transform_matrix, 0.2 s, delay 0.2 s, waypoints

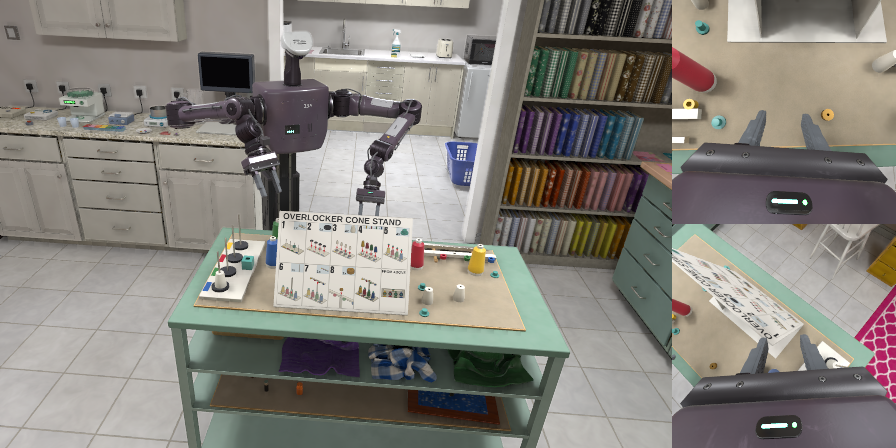R 606 -292 1159, 55 15 -82, 26 -97 0, 46. L 525 129 935, 43 -30 -85, -57 -82 0, 50. Base. Camera 1996 -761 1808, -79 40 -46, 44 90 4
right matrix: 0.791 0.258 0.555 0.606 0.211 -0.966 0.149 -0.292 0.575 -0.001 -0.818 1.159; gripper: 0.046
left matrix: 0.695 -0.574 0.432 0.525 -0.488 -0.819 -0.304 0.129 0.528 0.001 -0.849 0.935; gripper: 0.050
base: 0.000 0.000 0.000

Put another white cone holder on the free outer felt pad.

right matrix: 0.791 0.258 0.555 0.605 0.211 -0.966 0.149 -0.292 0.575 -0.001 -0.818 1.159
left matrix: 0.696 -0.574 0.431 0.526 -0.488 -0.819 -0.303 0.130 0.527 0.001 -0.850 0.935
base: 0.003 0.014 -0.095
